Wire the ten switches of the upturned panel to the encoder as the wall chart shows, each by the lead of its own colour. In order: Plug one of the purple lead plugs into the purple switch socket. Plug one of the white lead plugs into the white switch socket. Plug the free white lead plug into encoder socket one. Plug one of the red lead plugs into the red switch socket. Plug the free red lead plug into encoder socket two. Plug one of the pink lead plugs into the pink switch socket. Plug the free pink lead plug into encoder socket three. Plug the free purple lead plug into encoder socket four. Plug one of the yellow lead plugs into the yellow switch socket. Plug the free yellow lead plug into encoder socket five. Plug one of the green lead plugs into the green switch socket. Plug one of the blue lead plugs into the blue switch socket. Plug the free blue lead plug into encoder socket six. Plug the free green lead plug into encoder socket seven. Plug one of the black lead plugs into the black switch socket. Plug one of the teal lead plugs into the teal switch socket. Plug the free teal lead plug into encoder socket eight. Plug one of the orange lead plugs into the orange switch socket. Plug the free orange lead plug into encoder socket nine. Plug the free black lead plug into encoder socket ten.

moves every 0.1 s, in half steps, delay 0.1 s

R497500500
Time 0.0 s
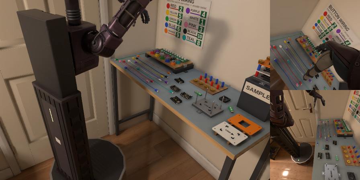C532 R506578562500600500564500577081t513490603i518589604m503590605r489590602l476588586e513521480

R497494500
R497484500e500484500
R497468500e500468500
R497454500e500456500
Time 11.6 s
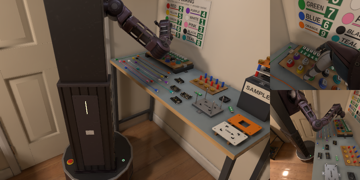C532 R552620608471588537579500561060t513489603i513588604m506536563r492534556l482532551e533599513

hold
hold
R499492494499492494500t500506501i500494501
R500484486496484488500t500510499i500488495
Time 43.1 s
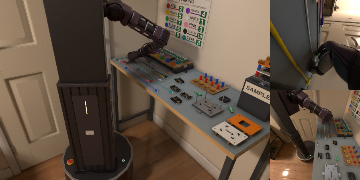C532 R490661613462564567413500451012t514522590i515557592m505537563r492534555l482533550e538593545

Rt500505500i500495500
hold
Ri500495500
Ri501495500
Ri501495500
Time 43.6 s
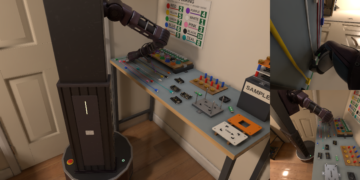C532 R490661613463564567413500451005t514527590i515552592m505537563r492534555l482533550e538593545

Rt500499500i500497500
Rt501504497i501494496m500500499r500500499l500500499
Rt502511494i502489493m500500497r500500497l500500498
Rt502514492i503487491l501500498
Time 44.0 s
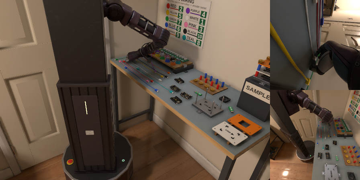C532 R490661613463564567413500451004t514526590i515550592m505537562r492534555l482533550e538593545

Rt501508496i502491495m500500497l501500498
R497500500t501507498i502492497m500500497r500500498l501501498
Rr500500498
Rt500508497i501491495m500500497r500500498l500500498
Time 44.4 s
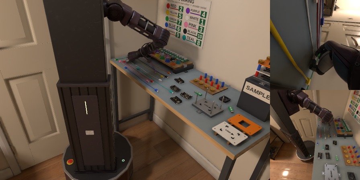C532 R490661613463564567413500451003t515528589i516549591m505537559r492534552l482533547e538593545

Rt501510496i501489494r500500498l500500498
R500494500498504503500t501513494i502487492m500500497r500500498
R502478501497508508500t501508496i502491495r500500498l500500498
R509466501495518514500t501507497i502492495m500500498r500501498
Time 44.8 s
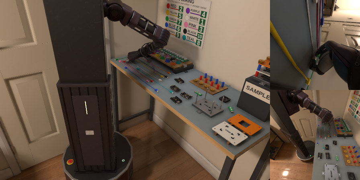C532 R490661613463564567412499452003t515528590i515549592m505537556r492534550l482534545e538593545

R518460503492530521500m500501498l500501498
R524460500490538527500t500508497i501491495
R530462502490544532500i501491495r500501499
R535466503490544535500t501510496i502489494
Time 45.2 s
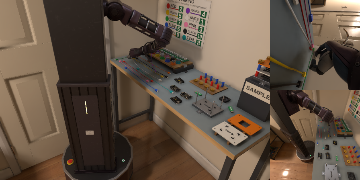C532 R493654614467563570406485469003t515528590i516549592m505538553r492535548l482535543e541589540

R538468502490544535500t502512494i503488492e502502452
R539470503490544535500t502513493i502486491
R539472501490544535500t502515492i501485489
R542474500490544535500t502517490i504483488
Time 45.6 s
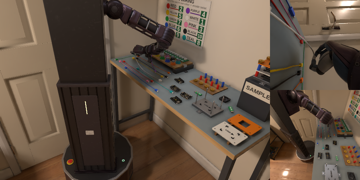C532 R501647614474562574408461500003t515528590i515549592m505538553r492536547l482535543e542588531

R542476500490542535500
R542476500489542536500
R541478497487542535500
R542478496487540535500
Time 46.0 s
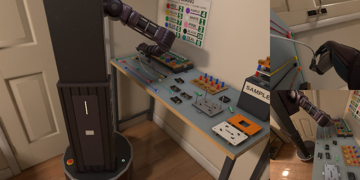C532 R510642614481562576424441529003t515528590i515549592m505538553r492536547l482535543e541589522

R542480496486540537500
R542480496486540537500
R542480493485540538500
R541480490483538537500
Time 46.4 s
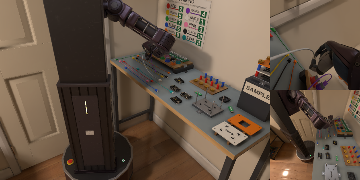C532 R520638613486566574453430553003t515528590i515549592m505538553r492536547l482535543e539590513

R542480488482536536500t501515492i503485489
R544480490479536537500t502516491i504484488
R544482490479536537500t501511494i503488492r499501499
R544484490479536537500t501509496i502490494
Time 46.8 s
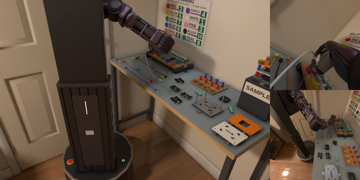C532 R529634611486571569488430571003t515528590i516549592m505538553r492536547l482535543e537589506

R545484488477536535500t500508497i502491495m500500499
R546486491477536535500t500507497i502492495
R543488494477536535500
R544492500479538537500
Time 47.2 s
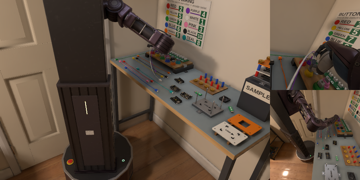C532 R538631608483578561524444579003t515528590i516549592m505538552r491536546l482535543e536588501

R544494507480538535500m500500501
R542498513483540534500t501508497i501491495
R542500517484540533500t501510495i501489493
R540506523486542534500t502511495i502488492
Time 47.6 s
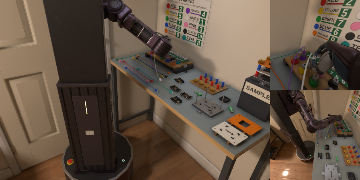C532 R547630608478581555556465575003t515528590i516549592m505538553r491536546l482535543e533593502

R535512530486540534500t502513493i503486490
R526520533489538534500t502515492i503485489
R516526533490532527500t502517491i504484488
R506532529492522519500
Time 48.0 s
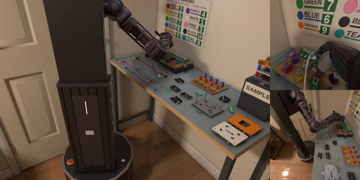C532 R555633614473580554581488558003t515528590i515549592m505538553r491536546l482535543e530602511

R498534528496510509500t502518491i504482488
R495526518e498508520
R496512509t501513493i503486491e500502510
Rt500508496i502490494m500500499e502500501
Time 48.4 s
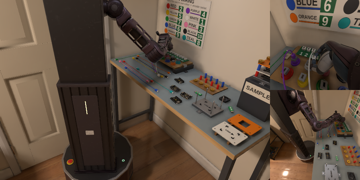C532 R555639619471579554587498550002t515528590i515548592m505538553r491536546l482535543e528607519

Ri502491495
R497500500
Rt501508497
hold
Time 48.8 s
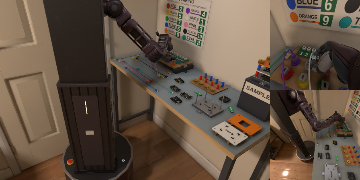C532 R555639619471579554587497550002t514528590i516548592m505538552r491536546l482535543e528607519

hold
R497502500504502498500
R494506501512504496500
R490506507512504496500
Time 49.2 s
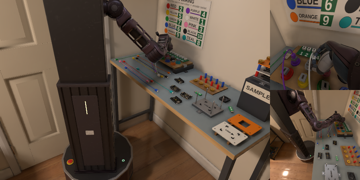C532 R555640619472579555587497549003t514528590i516548592m505538552r491536546l482535543e527607519

R488502514510502497500
R490500517507500497500
R491500513
R494500508
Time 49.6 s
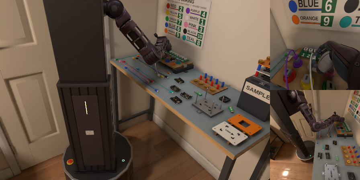C532 R554640622474575561587491548003t514528590i516549592m505538552r491536546l482535543e523611519

hold
hold
R498498499497502500500
R498500499
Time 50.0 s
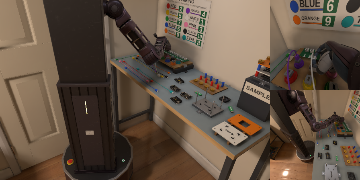C532 R553640623474575561587491548003t514528590i516549592m505538552r491536546l482535543e523612520

R498502499497500500500
R497506500
R497506500498498499500
R497506500498496499500
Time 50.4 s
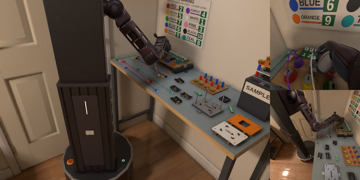C532 R553641623474576560588492547003t514528591i516549592m505538552r491536546l482535543e523612520

R499506502498492499500t502510496i502489493m500500501
R499508502496488499500t502512494i502487491
R499508502494486498500t502514493i502486490
R499508502494490498500t502516492i502484489
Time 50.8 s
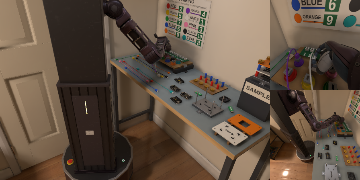C532 R553641623472576558585492552003t516528590i517548592m505538553r491536546l482535543e526609520

R497510500495496497500t502518491i504483488
R497510500495500497500t502518490
R497510500496502499500
R497510500
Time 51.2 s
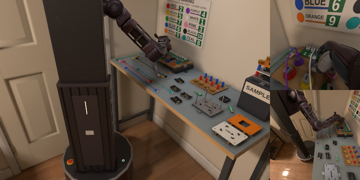C532 R553641623471578555583491556003t516527590i515549592m505538553r491536546l482535543e528607521

hold
hold
R497504500
R497500500500500500500
R497498500
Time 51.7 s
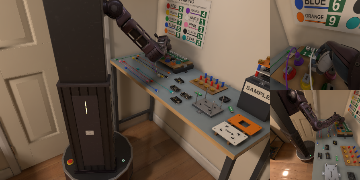C532 R553641623472579554583492555003t516527590i515549592m505538553r491536546l482535543e528607521

R497496500
Rt500516491i504484489
R497496500t499512495i502488493m500500499
Rt499508496i502491494
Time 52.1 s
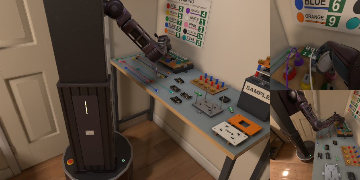C532 R553641623472579555583492555003t516527591i515549592m505538553r491536546l482535543e528607521

hold
hold
hold
hold
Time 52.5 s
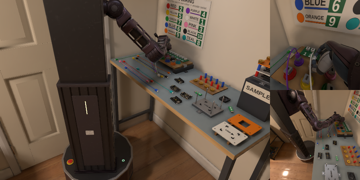C532 R553641623472579555583492555003t514527590i516548592m505538552r491536546l482535543e528607521

hold
R498498499498504503500
R498498496497508505500
R498498496497508505500
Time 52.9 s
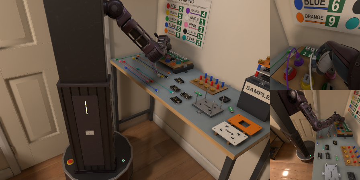C532 R553641623471579555584493554003t514527590i515548592m505538552r491536546l482535543e528607521

hold
R496500499499502502500
hold
hold
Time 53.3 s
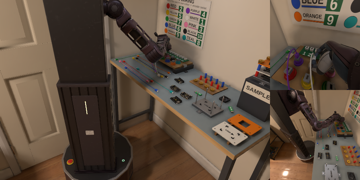C532 R553641622472579554586496551003t514527590i515548592m505538552r491536546l482535543e527608521

hold
R499500502502500504500
R498500503504498508500
R498502503504498508500
R497504500
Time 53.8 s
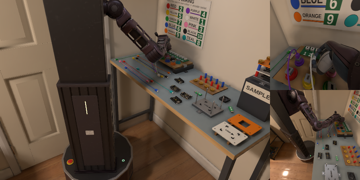C532 R553641623468577556586498552003t514527590i515548592m505538552r491536546l482535543e527608521

R498506499
R498506499500496500500
R499506502498490499500t501510496i502490494m500500501
R499506502497488498500t501512495i502489493e525472503
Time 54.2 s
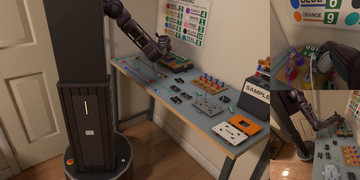C532 R553641622467576556585498553003t515527590i515548591m505538552r491536546l482535543e528608521

R499508502495488497500t501514494i502487492
R499506502495490497500t501515493i502486491
R498506503495496497500t502517492i501484490
R498508503495500497500t502519490i502483488
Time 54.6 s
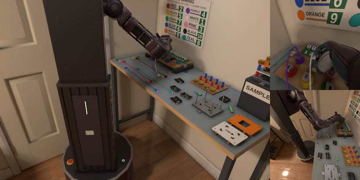C532 R553642622464578551580498560003t515527590i517548591m505538553r491536546l482535543e532603521

hold
R497508500
hold
hold
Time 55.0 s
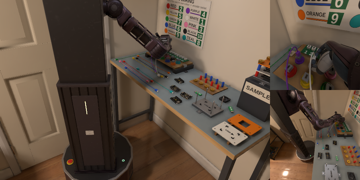C532 R553642623465579550581497559003t516527591i515548591m505538553r491536546l482535543e532603522

R497508500499502502500
R497508500497504500500
R496508502491502496500
R495508504484496491500
R495510504484492491500
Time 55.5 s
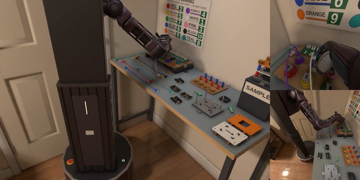C532 R553642623467580549581498558003t516527591i515548591m505538553r491536546l482535543e532603522

R496510502489492495500
R497510500503496502500
R500510497515502510500
R499512494518510513500
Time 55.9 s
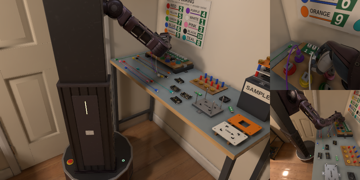C532 R553642623467584543579499562003t516527590i515548591m505538553r491536546l482535543e534601524

R498512496513514509500
R496510499502510501500
R496510502493502495500
hold
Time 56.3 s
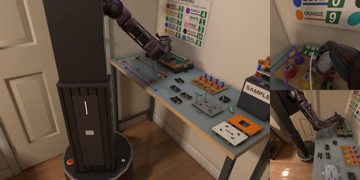C532 R553642622466578553583498556003t516527590i515548591m505538553r491536546l482535543e530605521

R497510500496500499500
hold
hold
R496508502496496499500
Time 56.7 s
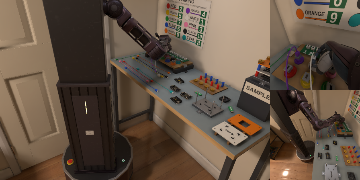C532 R553642622467579551583498556003t516527590i515548591m505538553r491536546l482535543e530605522

R496508502494494498500
R495508504487490494500
R495508504481488489500
R495508504483488490500
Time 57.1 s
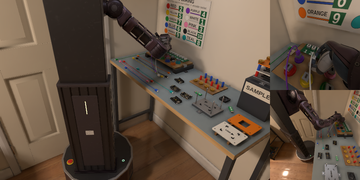C532 R553642623467583545580498561003t516527590i515548591m505538553r491536546l482535543e532603523

R496510502487490494500
R497512500503494502500
R498512499515500510500
R498512496518510513500
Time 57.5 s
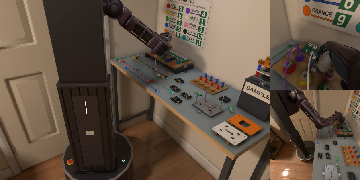C532 R553642623467585541576498565003t516527590i515548591m505538553r491536546l482535543e535600524

R498512496513516509500t500518490i504483489
R496512499500510503500
R496512502492502497500
R496512502491498496500
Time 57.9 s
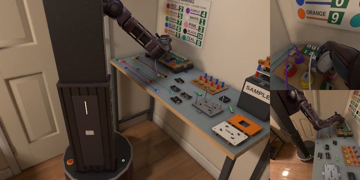C532 R553642623466580549580498559003t516527590i515548591m505538553r491536546l482535543e531604522

hold
hold
R497510500500500503500
hold
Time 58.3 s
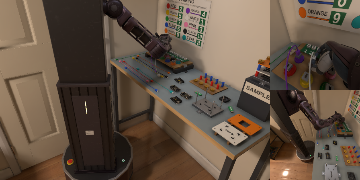C532 R553642623467582547580498560003t516527590i515548591m505538553r491536546l482535543e532603523

R496510502496496499500
R496510502489492492500
R495510504486490492500t500519490
R496512502489490495500
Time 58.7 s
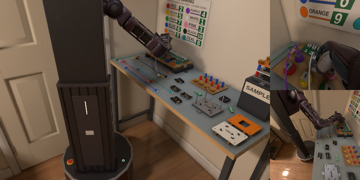C532 R553643623467584543578499563003t516527590i515548591m505538553r491536546l482535543e533602523

R497510500503494502500
R498510499515502510500
R498510496518510513500
R498510496513514509500
